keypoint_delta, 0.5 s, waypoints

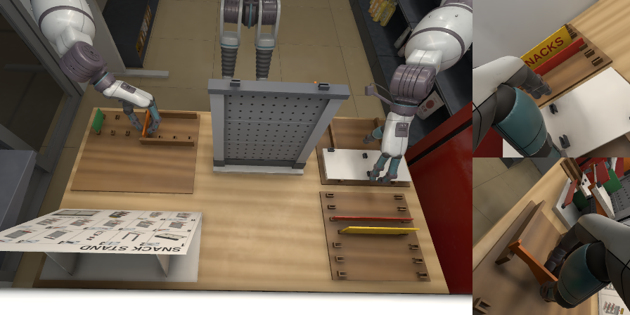R -275 724 491, 3 94 -35, 100 -3 -1, 18, tips 22 39 154, 30 77 154, 6 76 154. L 467 706 374, 1 100 -1, 2 1 100, 118, tips 21 13 152, 30 -123 156, 6 -129 154. Base. Camera 1639, 4 89 46, 100 -4 0

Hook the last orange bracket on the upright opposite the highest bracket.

R500500500511500499490501499t500506499i500496500m500495500 L500500500500500505500500496t500500500i500495498m500500500 B500500500
